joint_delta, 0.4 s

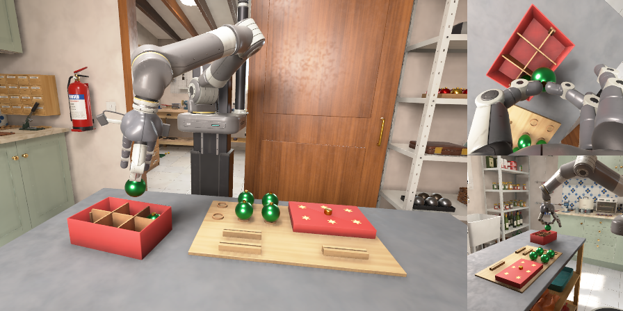R joints -50 61 -67 94 30 71 101, 655 13 154, 4 -21 -98, -84 -53 9, 3, tips 0 -16 158, 30 95 176, 0 10 160, -30 95 177. Torso joints 855. Camera 1202 390 370, -95 -20 -24, -21 98 3

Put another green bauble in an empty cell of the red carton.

R523519513489524478499497t500504498i500500500m500494497r500500500
